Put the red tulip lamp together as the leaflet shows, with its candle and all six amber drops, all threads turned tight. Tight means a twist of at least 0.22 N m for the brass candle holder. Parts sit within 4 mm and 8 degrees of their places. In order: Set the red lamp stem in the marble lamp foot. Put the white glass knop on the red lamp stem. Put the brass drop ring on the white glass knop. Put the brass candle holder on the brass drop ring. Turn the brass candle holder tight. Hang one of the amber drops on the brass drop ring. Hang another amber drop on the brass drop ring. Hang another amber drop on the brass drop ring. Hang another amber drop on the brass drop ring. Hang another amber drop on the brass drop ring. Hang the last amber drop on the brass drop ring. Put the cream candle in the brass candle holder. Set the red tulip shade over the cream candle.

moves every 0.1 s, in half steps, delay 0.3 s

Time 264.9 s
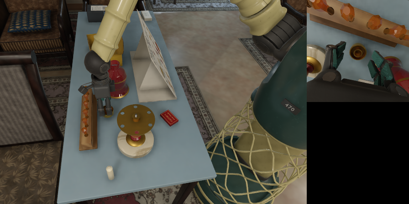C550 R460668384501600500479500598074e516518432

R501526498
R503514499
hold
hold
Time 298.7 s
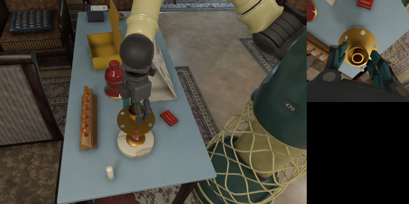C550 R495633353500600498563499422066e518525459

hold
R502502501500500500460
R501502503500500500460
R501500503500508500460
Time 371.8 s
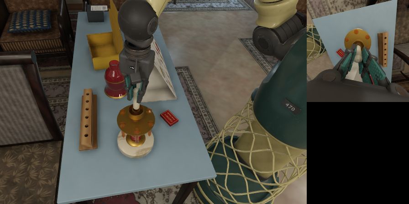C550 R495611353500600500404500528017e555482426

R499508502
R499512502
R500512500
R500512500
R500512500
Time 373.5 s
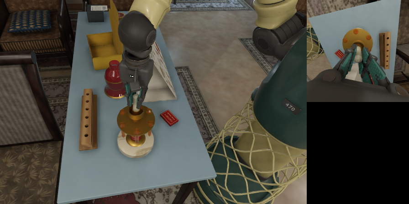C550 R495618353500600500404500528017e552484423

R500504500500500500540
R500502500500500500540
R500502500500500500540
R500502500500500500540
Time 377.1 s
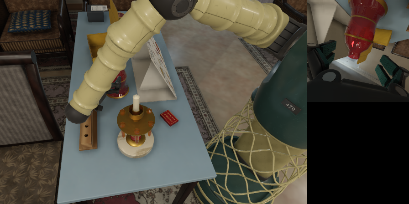C550 R459651409526517595404500526112e513545367

R518536540
R518538545
R518534549
R516528548
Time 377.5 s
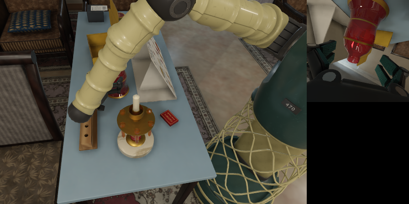C550 R461654413526517595404500526112e512546368

R515522546e491494527
R514516540e492492525
R509510531e497492516
R505506516e501490507
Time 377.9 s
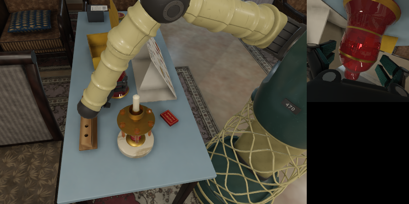C550 R464661423526517595404500526112e509549371

Re501494503
hold
R500502500
R500502500500500500460
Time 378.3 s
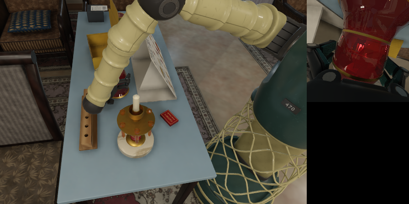C550 R467664430526517595404500526112e508549374

R500500500500500500460
R500500500500500500460
R502502501500500500460
R502500501500500500490
R502488501499500502490
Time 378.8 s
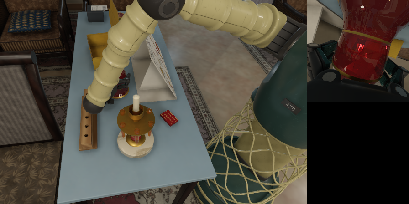C550 R467664430526517595404500526103e508549374

R500466500499500502490
R497440496
R493422492
R484408488505498512500e536432495
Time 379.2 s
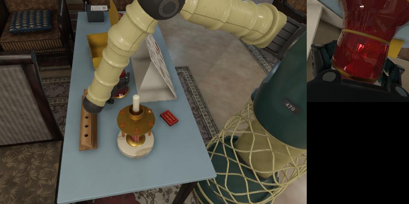C550 R467663430526517595404500526102e508549374

R475400483512496530500e546434478
R473404478515492546500
R473412473515490554500
R477422471516488559500
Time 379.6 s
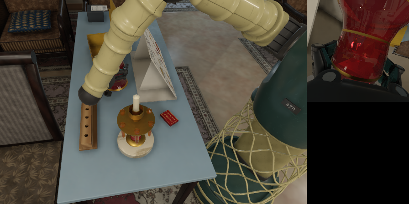C550 R465647429525517595403496526102e514537374

R479428470513488560500e561468441
R487436467511486559500e561472443
R493438465509486558500e564474442
R498442463507486559500e569478438
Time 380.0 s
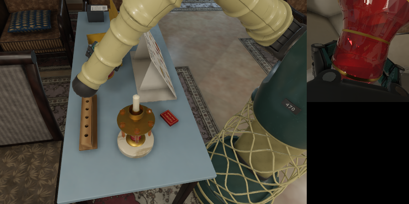C550 R459628424512513598411457517102e525527363

R505446462504486560500e570480439
R513452460501484561500e562468466
R516454459499482560500e547448505
R519460461498484559500e541446516
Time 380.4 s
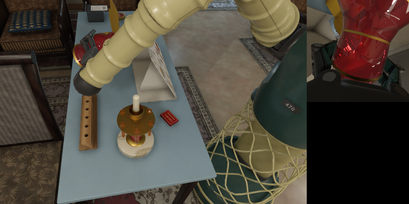C550 R456615417498508600438422505102e538523350

R523464462496484558500e536446522
R528468458493482559500e536448527
R529468459491482558500e534448530
R531470460488482556500e535454524
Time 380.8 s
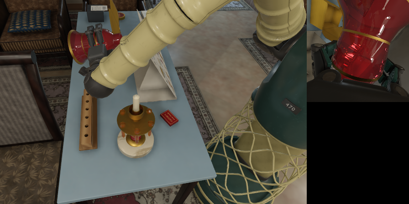C550 R460604409483503598478402499102e549515347

R531474460485480557500e535456524
R535478457485480557500e528458529
R535478457483480556500e533464519
R535478457480478555500e530466521
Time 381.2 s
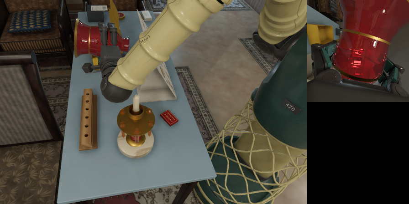C550 R466597399469498595522403505102e556505352

R536480453478478554500e534470517
R539482452476478553500e524470523
R538484450477478551500e525474517
R538484445475476550500e539482497
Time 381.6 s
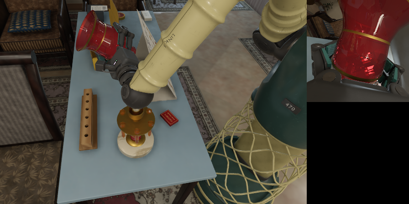C550 R473592390455493589558422523102e562498356

R540486442473476549500e531482504
R541488435470476548500e522484509
R537494434470476543500e531490491
R533500434475478537500e538500472
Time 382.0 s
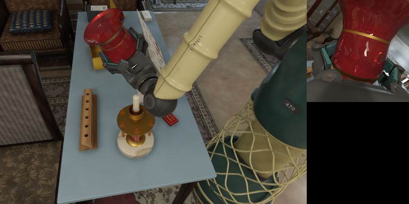C550 R481589379444489582576455546102e569493357

R531506433481484529500e521504479
R524514447488490516500e486506502
R514522467e472508506
R503518486e484508501
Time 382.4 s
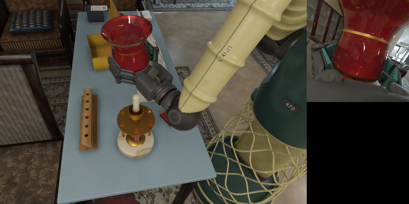C550 R489587364434485574575492565102e575492354

R501510494e496504500
hold
hold
hold
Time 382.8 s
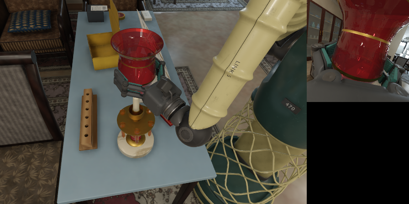C550 R492590356432484572573501569102e571494353

hold
R501514498
R504528497498500499500
R501542498e484518488
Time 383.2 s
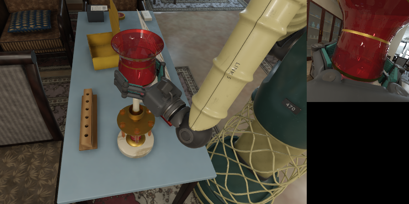C550 R493590356432483572573501569102e571495353

R500548500e477524484
R499552502e477528480
R500552500e479530479
R501548498e482528482
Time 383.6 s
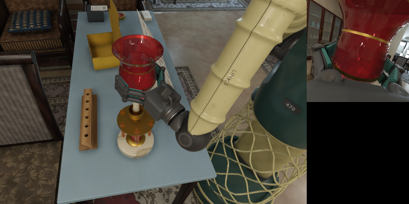C550 R493595355432484572573501569102e568498351

R500542500e483524485
R500534500498500499500e487516489
R500524500e494510495
R502514501e497504501
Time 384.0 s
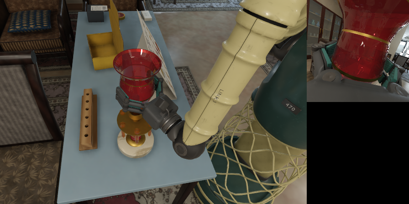C550 R493606355432484572573501569102e563505345

hold
hold
hold
hold
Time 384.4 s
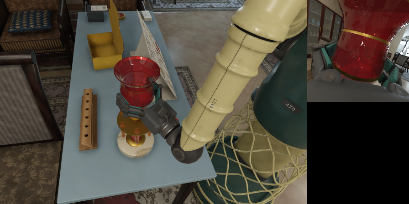C550 R493611355432484572573501569102e560509343

R499504502
R500506504
R500508504
R499510502
R500510500
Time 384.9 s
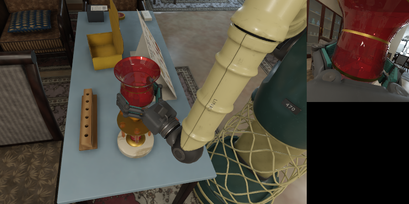C550 R493611355432485572573501569102e560509343

R500500500
hold
hold
hold
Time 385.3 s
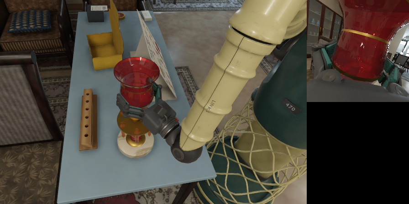C550 R493613356432484572573501569102e560510343

hold
hold
R500498500
R500494500
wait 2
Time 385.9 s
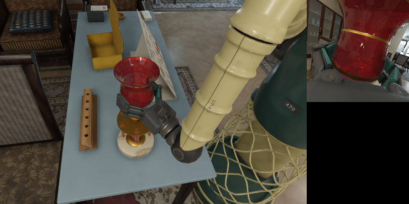C550 R493612356432485572573501569102e560510343

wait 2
R500504500
R500508500
R499512502
R499512502
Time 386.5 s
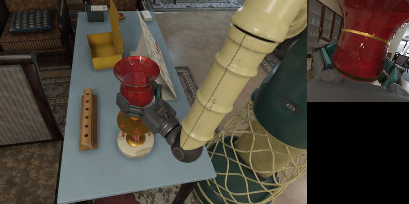C550 R493612356432485572573501569102e560509343

R500500500
hold
R503500499
hold
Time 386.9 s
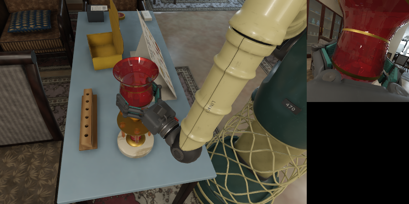C550 R492613356432484572573501569102e560510342

hold
hold
hold
R500502500
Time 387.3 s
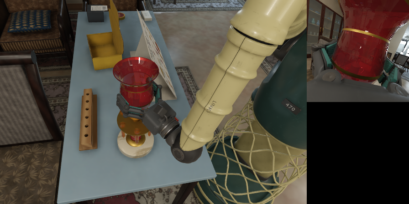C550 R493613356432485572573501569102e560510342

R500504500
hold
R500504500
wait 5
R497504501
R499504502
R503504504
R504504502
R503504499
R502504496
R503504495
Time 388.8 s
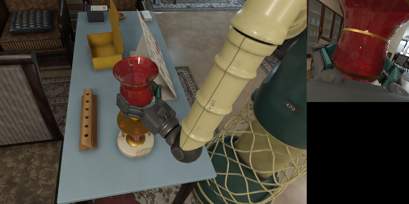C550 R493613356432485572573501569102e560510342

R503504495
R500504496
R496504496
R495504497
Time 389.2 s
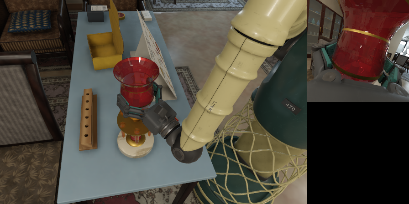C550 R493613356432484572573501569102e561510342

R497504501
R496504503
hold
R496504503
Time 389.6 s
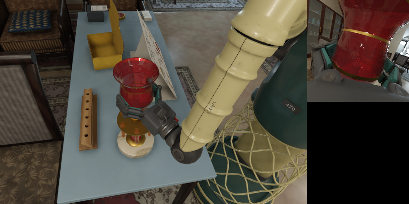C550 R493613356432485572573501569102e561510342

R499504502
hold
hold
hold
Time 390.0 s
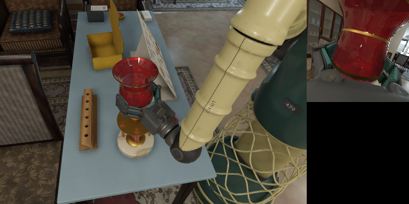C550 R492613356432485572573501569102e560510342

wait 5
R502504501
hold
R503504504
R503504504
R504504504
R505504503
R506504501
R509504500
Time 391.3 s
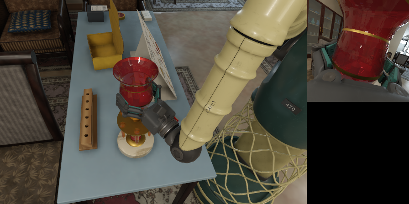C550 R492613356432485572573502569102e560510342

R510504498
hold
R503502499
hold
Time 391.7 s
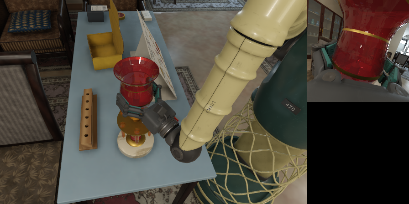C550 R493613357433484572573503568102e561510342

R499502502501502498500
R499502502
R499504502
hold
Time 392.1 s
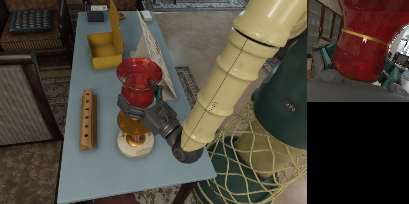C550 R493613356432485572573502569102e561510341

R500504500
R500504500
R500504500
R500504500
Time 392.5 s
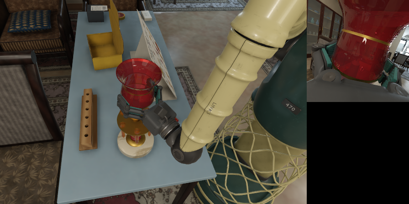C550 R493614356433485573573502568102e561510341

R502504501
R502504501
R499504502
R500504500500500500500
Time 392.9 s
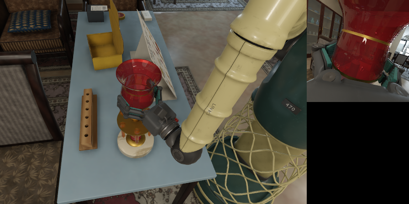C550 R493614356433485573573501568102e561511341

R500504500499500502500
R500504500
R500504500
R500504500498500499500
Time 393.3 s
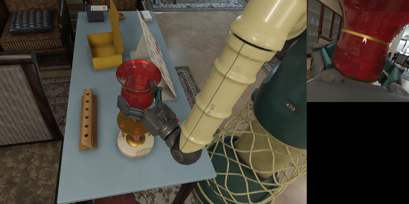C550 R493615356433485573573502568102e560512340

R500504500
R500504500
R500504500
R500504500
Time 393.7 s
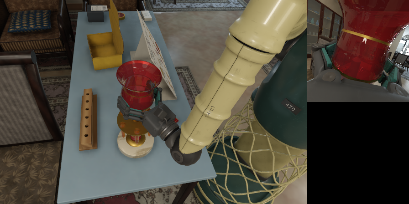C550 R493615356433485573573502568102e560512340

R502504501
R501504503
R500504500
R500504500
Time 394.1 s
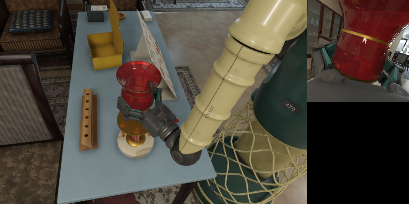C550 R493616356433485573573502568102e560512340

R500504500
R500504500
R500506500
hold
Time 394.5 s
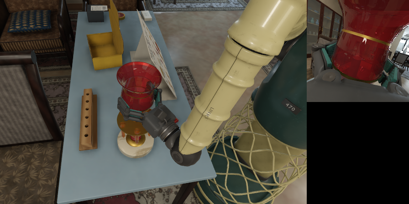C550 R493617356433485573573502568102e560513339

hold
hold
hold
hold
R500504500
R500502500
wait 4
R500502500500500500510
hold
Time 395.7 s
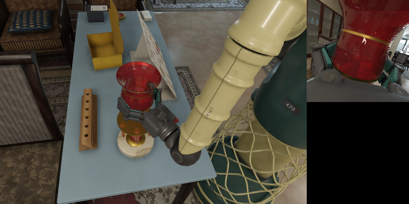C550 R493617356433485573573502568102e560513339

hold
hold
hold
hold
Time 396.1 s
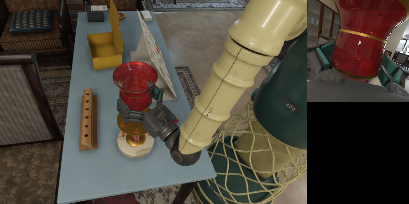C550 R493617356433485573573502568112e560513339

R501504498
R509504491
R518506482
R528508471e517500488
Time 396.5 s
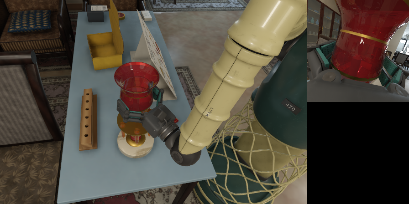C550 R493617356433485573573502568112e560513339

R536510462e514502489
R544510452e492502503
R548506448e488502505
R544496452e507494499
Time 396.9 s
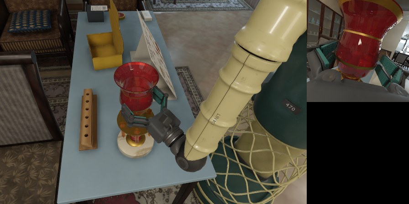C550 R498618351433485573573502568112e562514337

R537486460e525488495
R530480470e526484497
R519484480
R507492490
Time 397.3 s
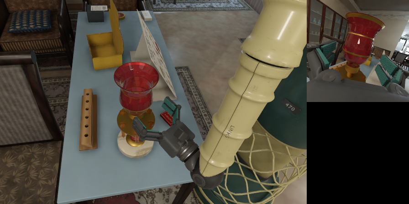C550 R507618341433485573573502568112e562515336

hold
hold
hold
hold
